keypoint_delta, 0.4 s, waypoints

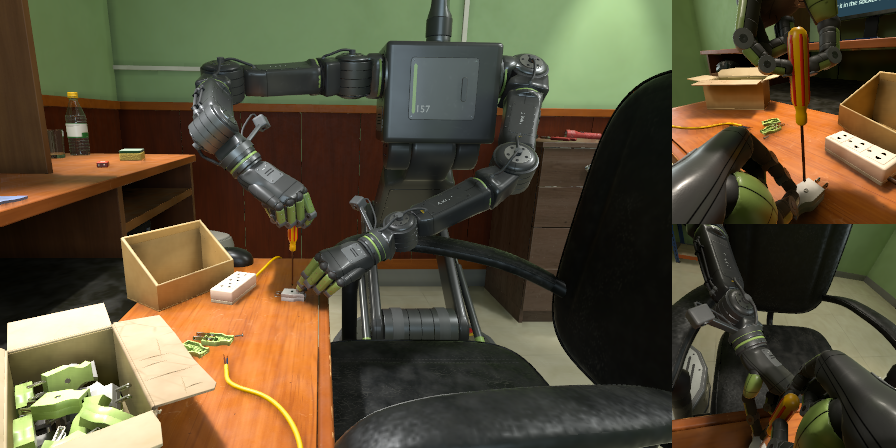R -73 197 750, 17 93 32, 88 0 -48, 5, tips 18 30 108, 18 56 109, 7 45 63, -10 43 57, -22 42 51. L -58 315 749, -67 73 12, 48 31 82, 0, tips 18 -37 119, 18 -49 123, 6 -45 63, -10 -43 56, -22 -42 51. Camera 342, 0 24 97, 100 -1 0

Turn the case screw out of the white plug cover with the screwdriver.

R476499520552502462522501449t500505496i502490494m500500500r500500499l500500500 L501501500500501500500501500t498501501i501504500m500501501r500500500l500500500
